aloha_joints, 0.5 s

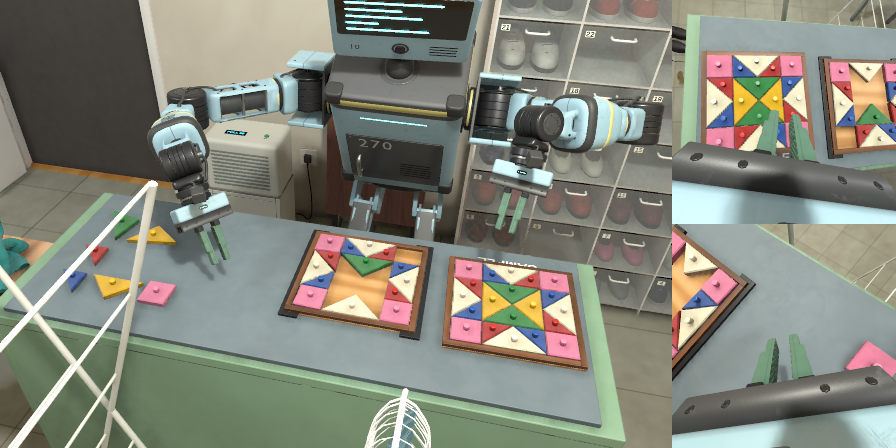R joints 125 52 -88 80 -74 63 -26, 660 -278 90, 37 46 -81, 78 -62 0, 16. L joints 150 66 -98 120 -92 74 43, 524 284 176, 55 -14 -83, -24 -97 1, 15. Torso joints 356. Base. Camera 1488 163 858, -78 -18 -60, -24 97 1
[2.626, 1.154, -1.717, 2.102, -1.614, 1.293, 0.745, 0.14, 2.189, 0.902, -1.542, 1.403, -1.283, 1.096, -0.445, 0.15, 0.356, 0.000, 0.000, 0.000]

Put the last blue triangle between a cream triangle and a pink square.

[2.625, 1.153, -1.718, 2.102, -1.614, 1.293, 0.746, 0.14, 2.167, 1.041, -1.533, 1.287, -1.398, 0.988, -0.278, 0.15, 0.356, 0.000, 0.000, 0.000]
